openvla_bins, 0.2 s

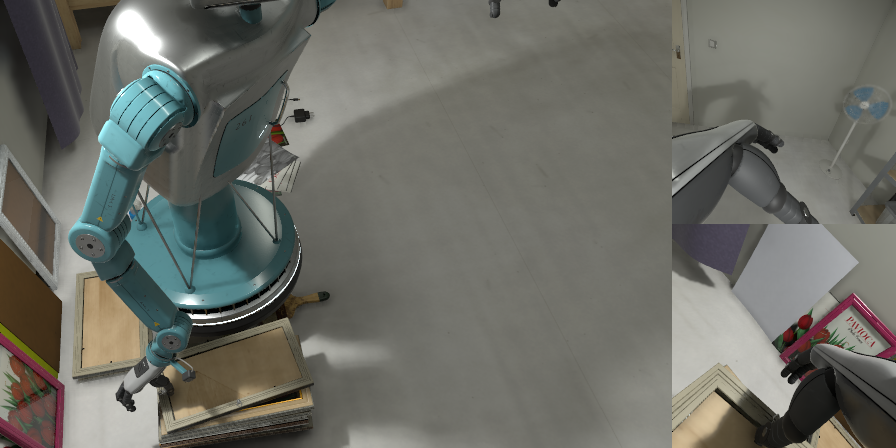R -422 398 1603, 5 66 75, -93 30 -20, 73, tips 15 3 124, 21 90 125, 4 90 125. L 313 -365 1166, 32 94 -8, -92 29 -26, 96, tips 15 12 123, 21 -106 124, 4 -106 125. Camera 1645, -1 -67 -74

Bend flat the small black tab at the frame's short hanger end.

129 116 117 128 128 128 215 129 124 127 128 131 127 128 131 128 128 128 128 128 128 128 255 128 128 128 128 128 128 128 128 128
